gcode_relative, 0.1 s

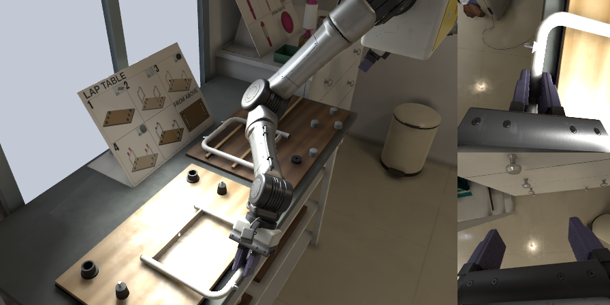R 200 -378 89, 42 6 -91, 14 -99 0, 94. L 61 724 42, -3 60 -80, 100 3 -1, 16. Base. Camera -226 1188 760, 46 -65 -60, -81 -58 1

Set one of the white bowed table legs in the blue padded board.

T2 G91 G1 X4.1 Y0.1 Z18.3 A0.0 B0.0 C0.0 S0.0
